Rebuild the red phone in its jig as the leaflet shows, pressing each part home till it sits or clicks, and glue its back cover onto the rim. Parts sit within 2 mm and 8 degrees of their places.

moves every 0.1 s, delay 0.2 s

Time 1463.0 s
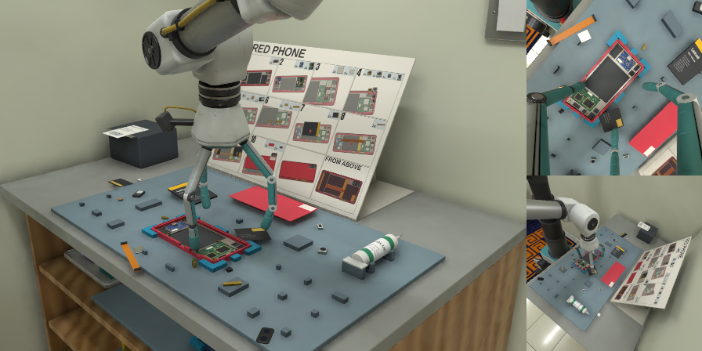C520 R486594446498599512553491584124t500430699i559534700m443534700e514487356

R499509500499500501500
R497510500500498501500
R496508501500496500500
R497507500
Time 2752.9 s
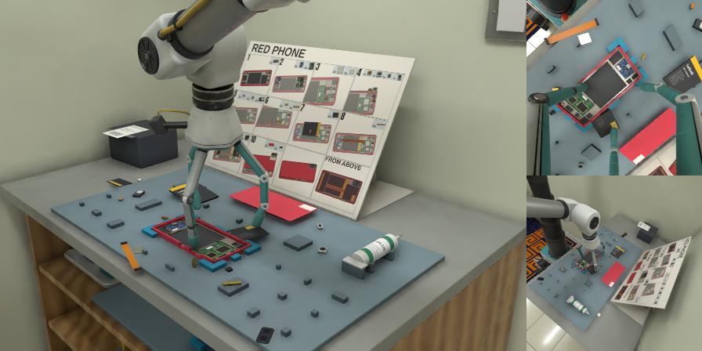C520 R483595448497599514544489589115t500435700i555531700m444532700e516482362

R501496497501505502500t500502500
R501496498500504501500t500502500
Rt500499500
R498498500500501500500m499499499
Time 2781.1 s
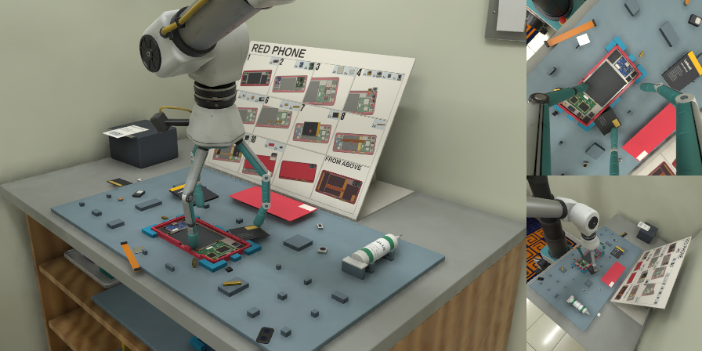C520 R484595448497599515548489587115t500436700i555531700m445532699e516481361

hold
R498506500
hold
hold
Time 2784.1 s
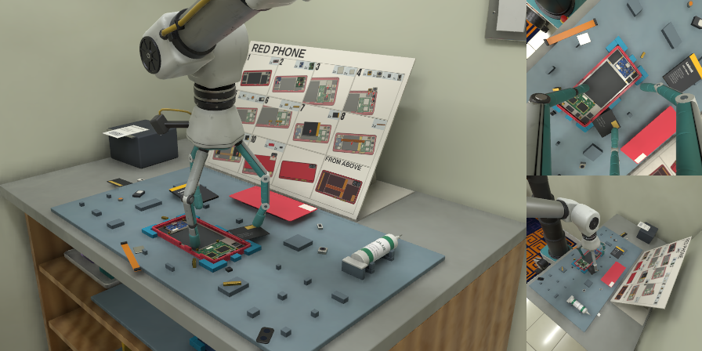C520 R484595448496599514547489588113t500439700i555531700m445533700e516481361

hold
R498501500
hold
hold
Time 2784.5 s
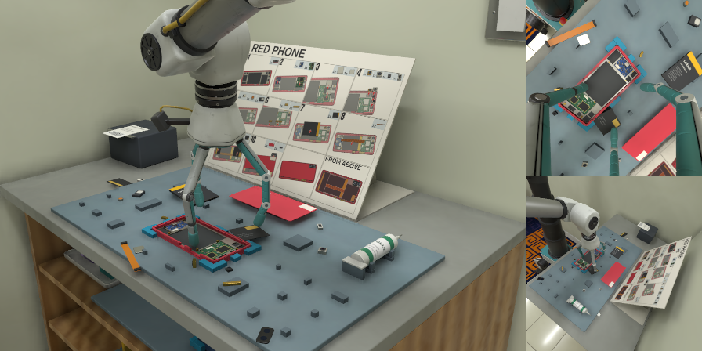C520 R484594448496599515548489587115t500436700i555531700m445532700e516481360

R498505499e500499504
R497509499501499499500
R497510500501497499500
R496508501500494500500
R496507501
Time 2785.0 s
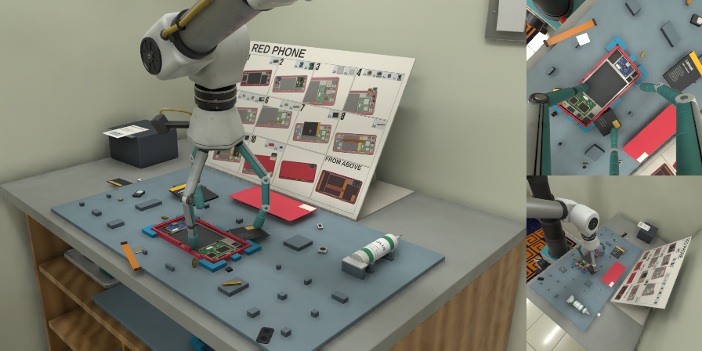C520 R484595448496599515548488587115t500436699i555531700m445532700e516481361

hold
hold
hold
hold
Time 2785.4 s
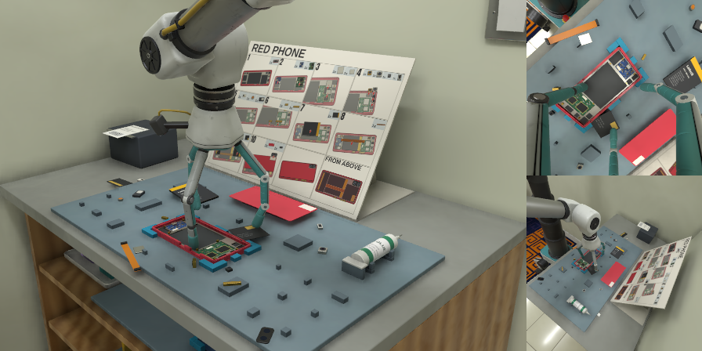C520 R483595449496599514543489589116t500436699i555531700m443531699e516481363

Rm502501501
hold
Rm502502500
hold
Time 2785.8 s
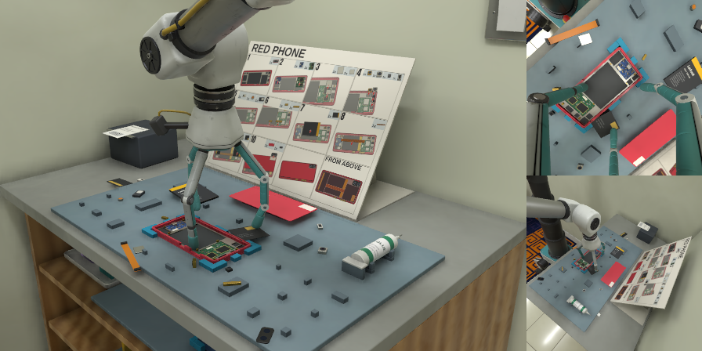C520 R483596448496599513543490590115t500436699i555531700m443531700e516481363

hold
Rm501500500
hold
Rm500499501
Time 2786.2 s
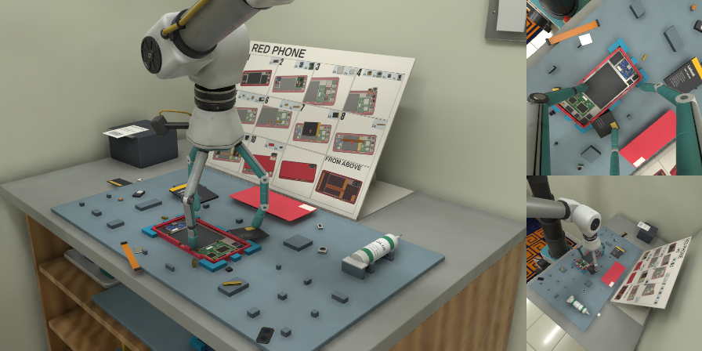C520 R483596448495599513543491590115t500436699i555531700m445533699e516481363

Rm500498501
hold
Rt500500501
hold
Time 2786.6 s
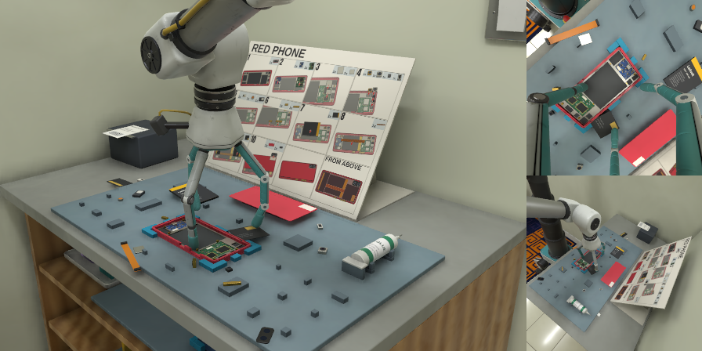C520 R483596449496599513543490590115t500436699i555531700m445533699e516481363

R499506498
R500501497501503501500m499498501
R501497497501506501500t500501500
R501496497
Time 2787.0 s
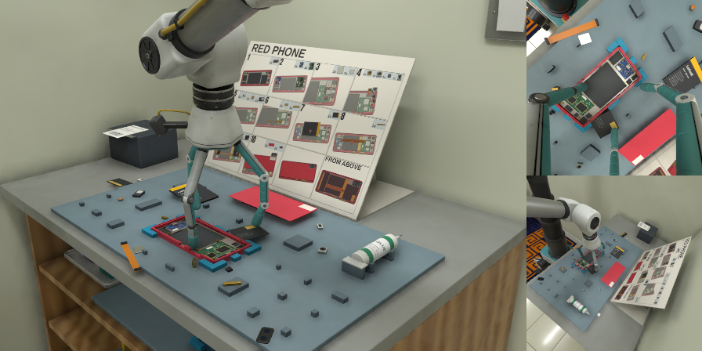C520 R483595449496599514543489590115t500435700i555531700m445532699e516481363

Rt500501500
hold
Rm500501500
hold
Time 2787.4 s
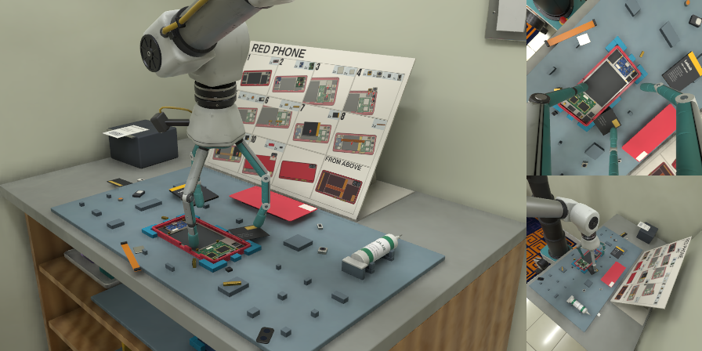C520 R484594448496599515548489587115t500436700i555531700m444531700e516480361

hold
R498504499m500501499
R498508499
R497510500500497499500
R496508501500494500500
R496507501
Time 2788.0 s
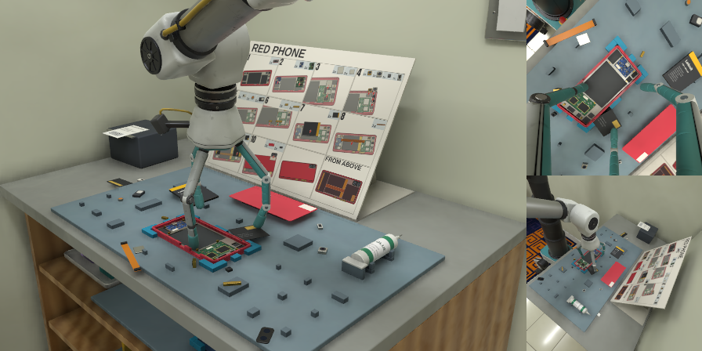C520 R484595448496599515548489587115t500436700i555531700m444532699e516481361

hold
hold
hold
hold
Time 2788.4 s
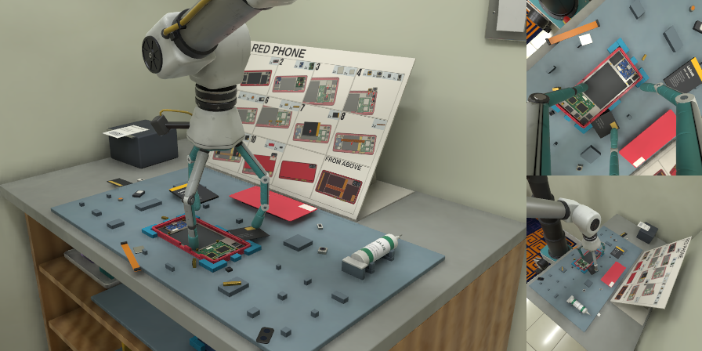C520 R483596448495599513543490590115t500436700i555531700m444532699e516481363

hold
Rm501500501
hold
Rt500501500
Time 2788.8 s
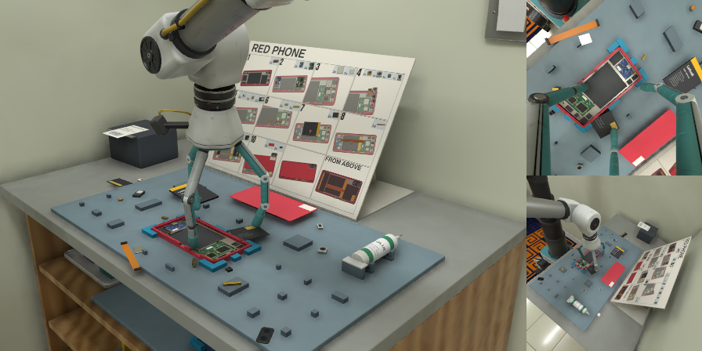C520 R483595449496599514543490590115t500435700i555531700m444532699e516481363

hold
Rm500500502
hold
hold
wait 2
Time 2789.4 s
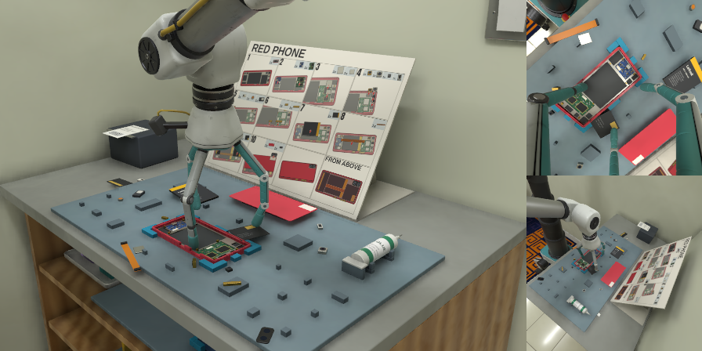C520 R483595449497599514543489589115t500435699i555531700m444532700e516481362

Rt500502500
hold
R498506498
R500501498501503501500
R501496497501505501500t500502501
R501495497501505501500t500502501
R500496497500503501500
Rt500499500m500500499
